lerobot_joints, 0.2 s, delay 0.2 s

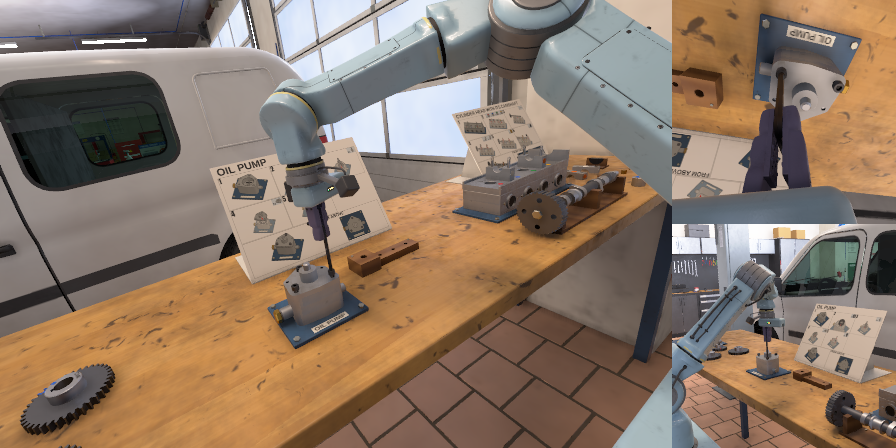R joints 8 44 59 82 -64 92 2, 560 235 159, -4 -2 -100, -42 91 0, 5. Torso joints 481. Base. Camera 109 434 351, 83 -43 -35, -50 -85 -16
{"j1.pos": 7.6, "j2.pos": 44.4, "j3.pos": 58.8, "j4.pos": 82.4, "j5.pos": -64.3, "j6.pos": 91.6, "j7.pos": 1.8, "grip.pos": 7, "t1.pos": 480.5, "forward.pos": 0.0, "left.pos": 0.0, "turn_left.pos": 0.0}

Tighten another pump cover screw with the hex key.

{"j1.pos": 7.5, "j2.pos": 44.5, "j3.pos": 58.6, "j4.pos": 82.4, "j5.pos": -64.2, "j6.pos": 91.4, "j7.pos": 2.5, "grip.pos": 36, "t1.pos": 480.6, "forward.pos": 0.0, "left.pos": -0.1, "turn_left.pos": 0.0}
